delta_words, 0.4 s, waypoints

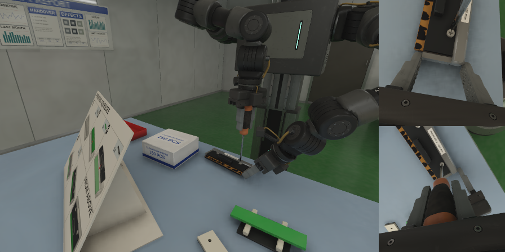R 181 226 587, 0 100 0, 91 0 42, 29. L 212 374 549, -42 79 45, 73 0 68, 58. Base. Camera 392, 0 36 93, 100 0 0

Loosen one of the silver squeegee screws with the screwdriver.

R right 2 down 10 away 1 ccw 1 close 29 L right 0 tipaway 0 close 10 B500500500
